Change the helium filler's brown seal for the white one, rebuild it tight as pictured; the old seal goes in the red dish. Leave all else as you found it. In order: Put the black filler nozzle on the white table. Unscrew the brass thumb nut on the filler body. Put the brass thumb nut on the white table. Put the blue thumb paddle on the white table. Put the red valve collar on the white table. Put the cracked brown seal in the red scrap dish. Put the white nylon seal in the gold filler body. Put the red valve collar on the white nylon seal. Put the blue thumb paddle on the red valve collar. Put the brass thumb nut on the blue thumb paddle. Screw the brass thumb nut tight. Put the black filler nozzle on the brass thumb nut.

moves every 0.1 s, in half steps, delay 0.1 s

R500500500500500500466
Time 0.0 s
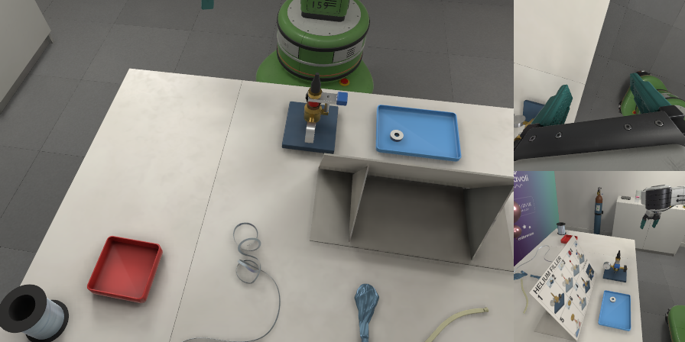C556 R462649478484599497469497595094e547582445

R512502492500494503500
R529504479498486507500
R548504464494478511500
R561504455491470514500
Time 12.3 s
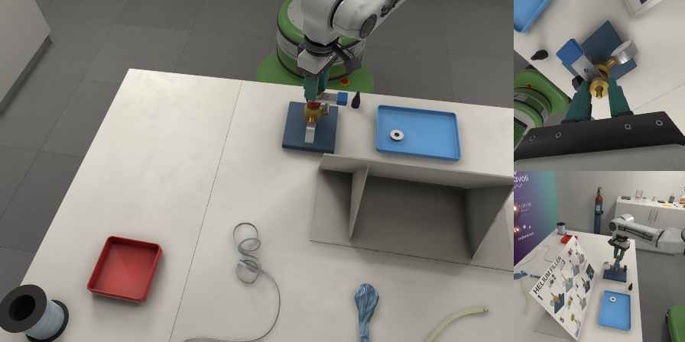C556 R529676420501600500446501416029e592606471

R500500500499396501500e492528515
R499500499499396501500
R499500499499396501500
R499500499499396501500
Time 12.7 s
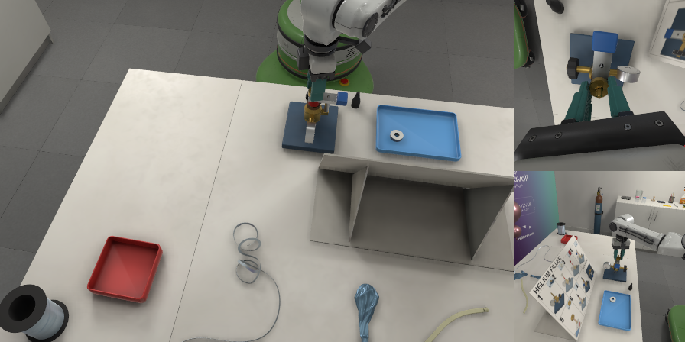C556 R529676420500600501521501402029e590612475

R499500499499396501500e486532518
R499500499499396501500
R499500499499396501500
R499500499500396500500
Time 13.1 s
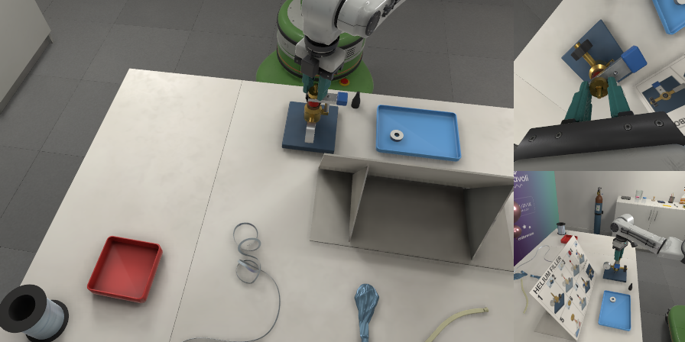C556 R529676420500600501584500445029e587620478

R499500499500396500500e479532519
R499500499499396501500
R499500499499396501500
R499500499500396500500e474530519
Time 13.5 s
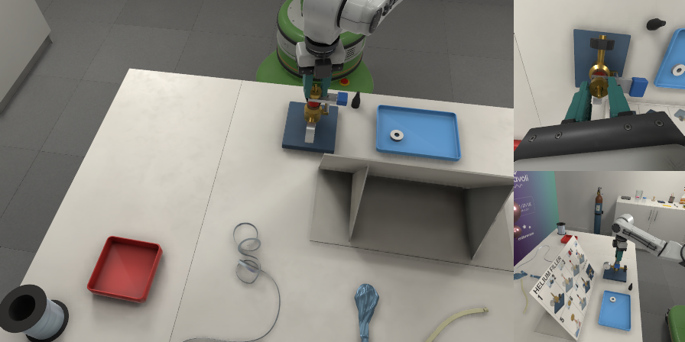C556 R529676420500600501598500519029e582627483

R499500499499396499500
R499500499499398499500
R499500499500398500500e470526517
R499500499499396501500
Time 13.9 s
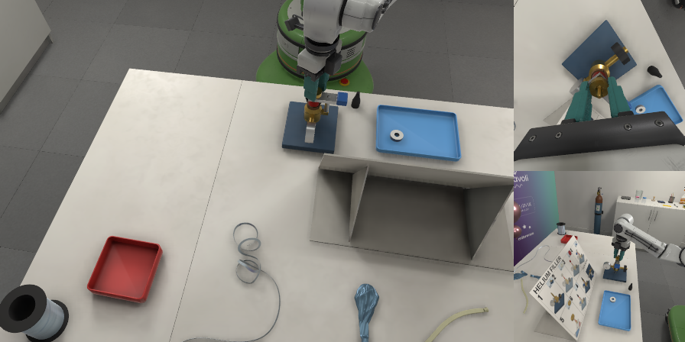C556 R529676420500600500557500582029e576633486

R499500499499396501500
R499500499500396500500e470520514
R499500499500396500500
R500500500500402500510
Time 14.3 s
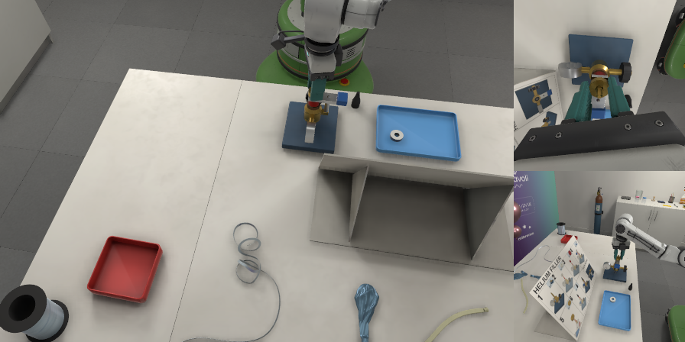C556 R529675420500600500483500599029e569638490

R500500500500440500508
R500500500500478500500
hold
R499500499500508500500
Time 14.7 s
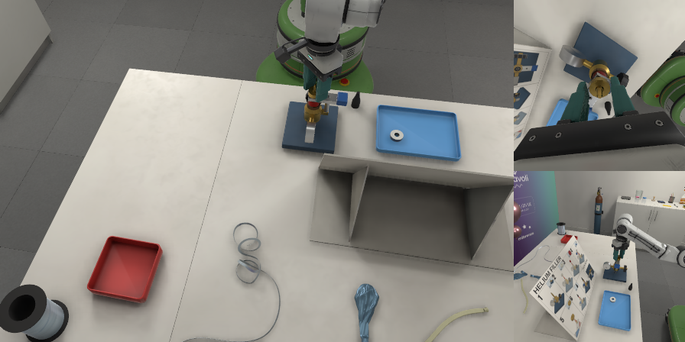C556 R529676420500600500448500585037e564641491

R499498499500544500500e519490494
R500498500500584500500
R501498501500602500500e535482487
R499500501500604500500
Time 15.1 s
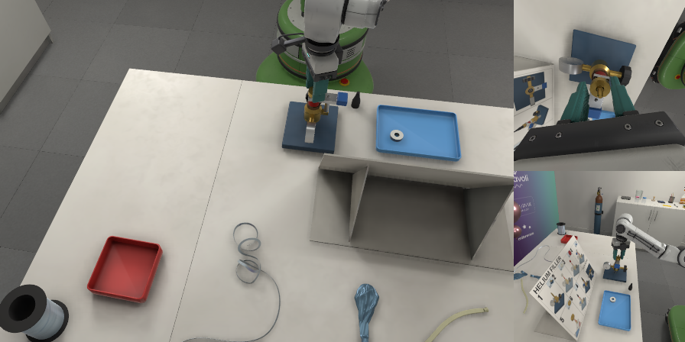C556 R529675420500600500487500599037e567639490

R500500500500604500500e535476487
R500500500500606500500
R501498501500604500500
R500498500501604501500e533472483
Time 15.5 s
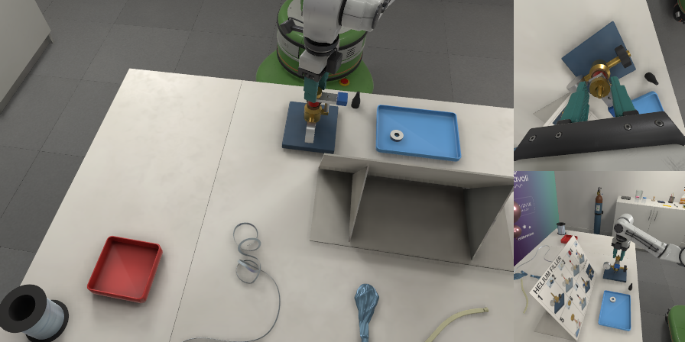C556 R529676420500600500561500579037e575634487

R500498500501604501500
R500500500500604500500
R500500500500606500500e529468481
R500498500500606500500
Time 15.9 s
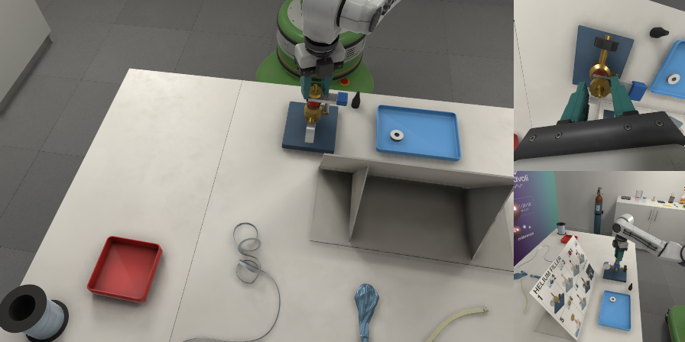C556 R529676420500600500599500513037e581628483

R500498500500604500500
R500500500500604500500e523464481
R500500500500604500500
R500498500500604500500
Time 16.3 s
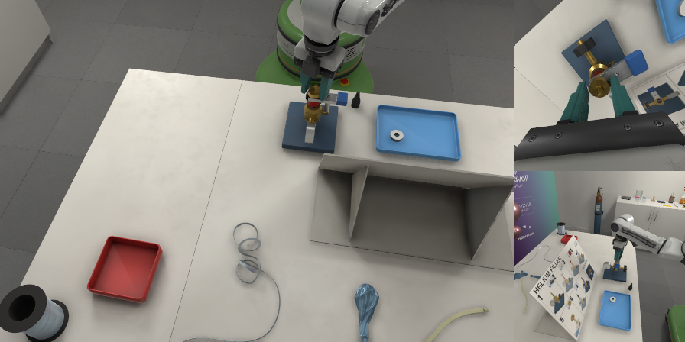C556 R529676420500600500579500439037e586621479

R499498501500606500500
R501498501500606500500
R500500500500604500500e515464481
R500500500500604500500
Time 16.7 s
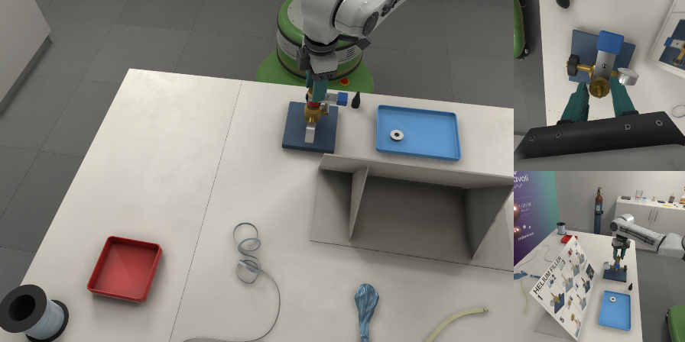C556 R529675420500600500513500401037e590614476

R500498500500604500500
R500498500501604501500
R500498500500606500500
R500500500500606500500e506466483
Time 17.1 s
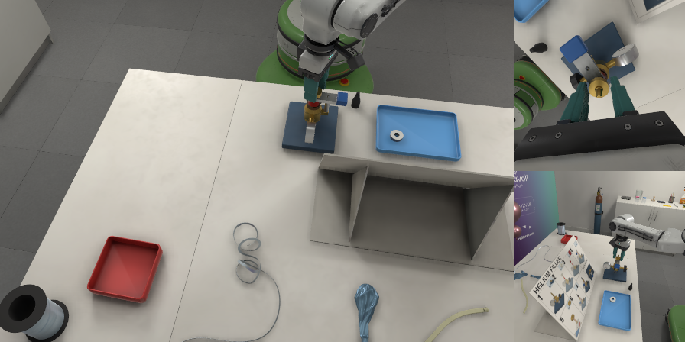C556 R529676420500600500439500421037e592607472

R500500500500604500500
R500500500500604500500
R500498500500604500500
R500498500500598500500
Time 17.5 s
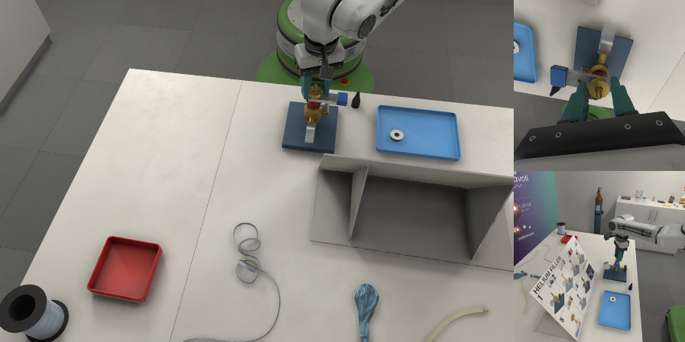C556 R529676420501600500401501487037e593600469

R500498500500562500500
hold
hold
R500500500500500500463
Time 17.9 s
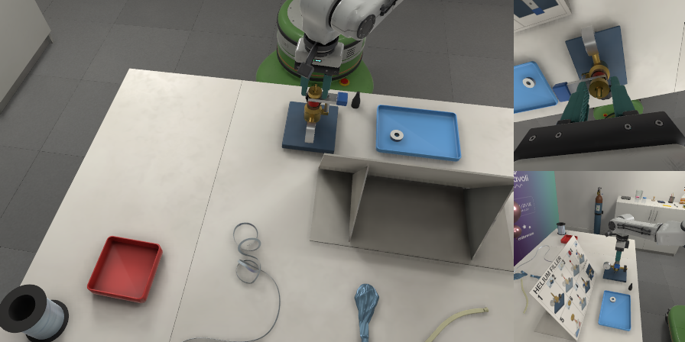C556 R529675420500600500403501524037e593597467

hold
hold
hold
hold
hold
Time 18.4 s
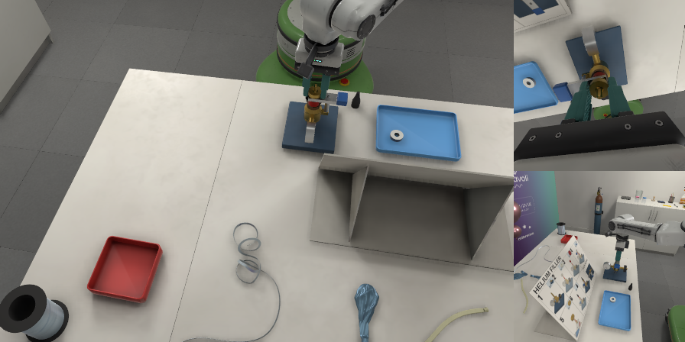C556 R529676419501600500403501524029e593597467

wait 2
R499498501500456500500e500504503
R499498501500414500500
R499498501500396500500
R499498501500394500500
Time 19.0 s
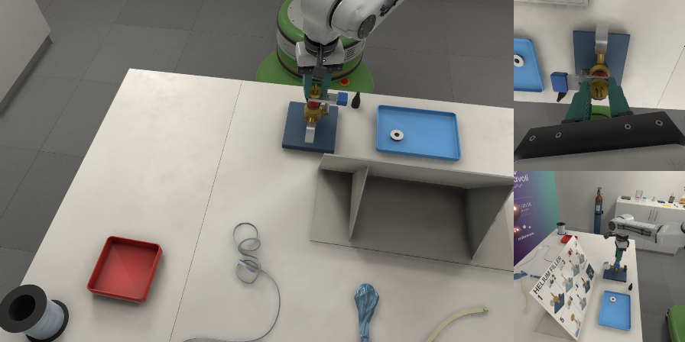C556 R529676419501600500401501484029e593599468

R499498501500394500500e498526513
R499498501499394501500
R499498501499394501500
R499498501499394501500
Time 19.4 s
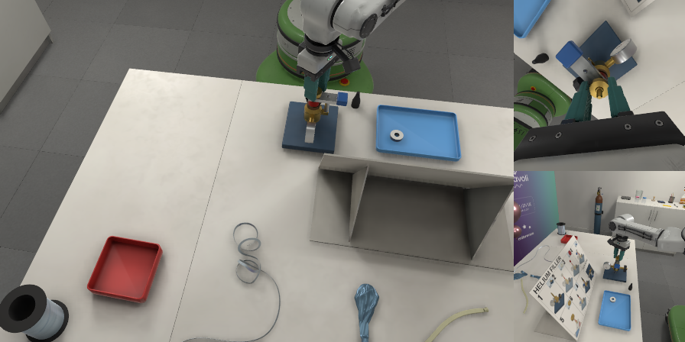C556 R529675420501600500442501419029e592605471

R497498500499394501500e492528515
R497498500499394501500
R497498500499394501500
R497498500499394501500
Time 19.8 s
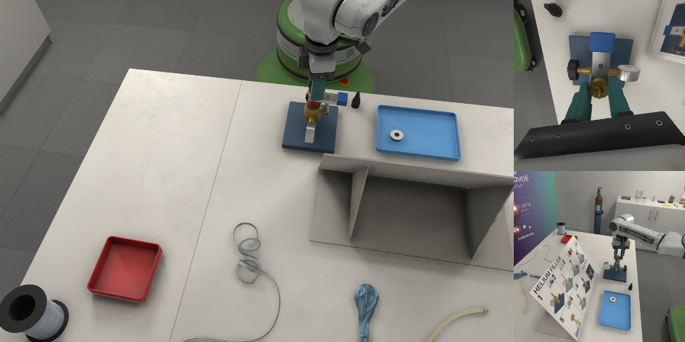C556 R529675420501600501516501401029e591612474

R497498500499396501500e486532518
R497498500499396501500
R497498497499394501500
R497498497499394501500e481534518
